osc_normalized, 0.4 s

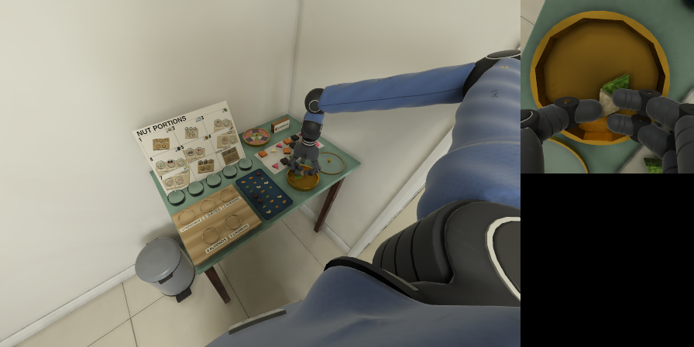R 610 -533 824, -1 0 -100, 80 60 -1, 7, tips 0 -17 159, 15 14 160, -15 11 160. Base. Camera 125 -47 1541, 59 -32 -74, -47 -88 0

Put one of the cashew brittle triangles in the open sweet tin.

[-0.004, 0.001, -0.011, 0.000, 0.000, 0.000, 1.00, 0.000, 0.000, 0.000, 0.000, 0.000, 0.000, 0.000, 0.000, 0.000, 0.000, 0.000, 0.000]
